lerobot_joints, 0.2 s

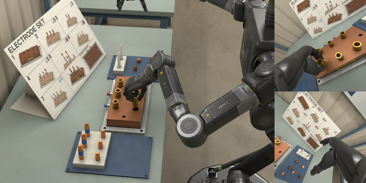R joints 86 49 -53 92 -116 94 -146, 550 -291 320, 0 0 -100, 100 0 0, 96, tips 15 -12 123, 24 105 124, 6 106 125, -10 40 66, -22 39 59. L joints 60 28 -63 109 32 -92 64, 499 73 104, 1 -2 -100, -100 0 -1, 17, tips 15 -31 124, 23 -63 125, 6 -62 126, -10 -42 56, -22 -42 51. Torso joints 331. Base. Camera 359 1396 1192, 8 -78 -62, -99 -10 0
{"right_j1.pos": 86.4, "right_j2.pos": 48.5, "right_j3.pos": -52.7, "right_j4.pos": 92.4, "right_j5.pos": -115.9, "right_j6.pos": 94.4, "right_j7.pos": -146.0, "right_grip.pos": 100, "right_thumb_x.pos": 15.1, "right_thumb_y.pos": -12.3, "right_thumb_z.pos": 123.0, "right_index_x.pos": 23.9, "right_index_y.pos": 105.4, "right_index_z.pos": 124.4, "right_middle_x.pos": 6.1, "right_middle_y.pos": 106.3, "right_middle_z.pos": 125.3, "right_ring_x.pos": -10.0, "right_ring_y.pos": 39.9, "right_ring_z.pos": 66.3, "right_little_x.pos": -21.6, "right_little_y.pos": 39.1, "right_little_z.pos": 59.4, "left_j1.pos": 60.1, "left_j2.pos": 27.8, "left_j3.pos": -63.0, "left_j4.pos": 108.7, "left_j5.pos": 31.8, "left_j6.pos": -92.3, "left_j7.pos": 64.3, "left_grip.pos": 17, "left_thumb_x.pos": 15.4, "left_thumb_y.pos": -30.8, "left_thumb_z.pos": 124.3, "left_index_x.pos": 23.4, "left_index_y.pos": -62.9, "left_index_z.pos": 125.4, "left_middle_x.pos": 6.2, "left_middle_y.pos": -62.0, "left_middle_z.pos": 125.6, "left_ring_x.pos": -9.7, "left_ring_y.pos": -42.3, "left_ring_z.pos": 55.9, "left_little_x.pos": -22.0, "left_little_y.pos": -41.7, "left_little_z.pos": 50.9, "t1.pos": 331.0, "forward.pos": 0.0, "left.pos": 0.0, "turn_left.pos": 0.0}

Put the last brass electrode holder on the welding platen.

{"right_j1.pos": 86.4, "right_j2.pos": 48.6, "right_j3.pos": -52.7, "right_j4.pos": 92.4, "right_j5.pos": -115.9, "right_j6.pos": 94.4, "right_j7.pos": -146.0, "right_grip.pos": 100, "right_thumb_x.pos": 14.9, "right_thumb_y.pos": -12.0, "right_thumb_z.pos": 123.1, "right_index_x.pos": 23.6, "right_index_y.pos": 105.5, "right_index_z.pos": 124.3, "right_middle_x.pos": 5.4, "right_middle_y.pos": 106.3, "right_middle_z.pos": 125.3, "right_ring_x.pos": -10.3, "right_ring_y.pos": 39.9, "right_ring_z.pos": 66.9, "right_little_x.pos": -21.3, "right_little_y.pos": 38.7, "right_little_z.pos": 59.9, "left_j1.pos": 59.4, "left_j2.pos": 28.5, "left_j3.pos": -63.0, "left_j4.pos": 109.2, "left_j5.pos": 31.4, "left_j6.pos": -91.6, "left_j7.pos": 64.4, "left_grip.pos": 2, "left_thumb_x.pos": 16.3, "left_thumb_y.pos": -48.4, "left_thumb_z.pos": 118.7, "left_index_x.pos": 22.0, "left_index_y.pos": -54.6, "left_index_z.pos": 123.0, "left_middle_x.pos": 5.9, "left_middle_y.pos": -53.0, "left_middle_z.pos": 121.6, "left_ring_x.pos": -9.9, "left_ring_y.pos": -42.2, "left_ring_z.pos": 55.9, "left_little_x.pos": -21.5, "left_little_y.pos": -41.1, "left_little_z.pos": 51.7, "t1.pos": 331.1, "forward.pos": -0.1, "left.pos": 0.2, "turn_left.pos": 0.0}
